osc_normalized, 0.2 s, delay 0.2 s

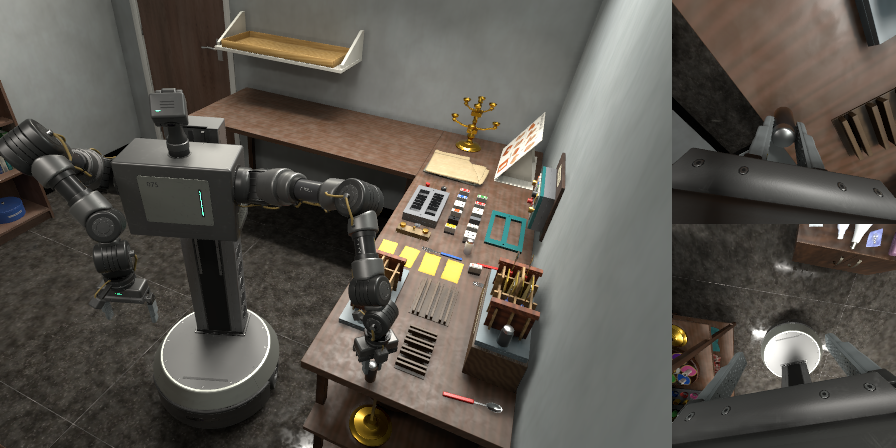R 455 -35 161, 0 0 -100, 0 -100 0, 110. L 485 622 50, 0 0 -100, -39 92 0, 29. Base. Camera 1221 489 1063, -81 0 -58, -4 100 6

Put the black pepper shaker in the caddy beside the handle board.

[0.000, 0.000, 0.000, 0.000, 0.000, 0.000, -1.00, -0.003, 0.001, 0.037, 0.005, 0.006, -0.007, 1.00, 0.000, 0.000, 0.000]
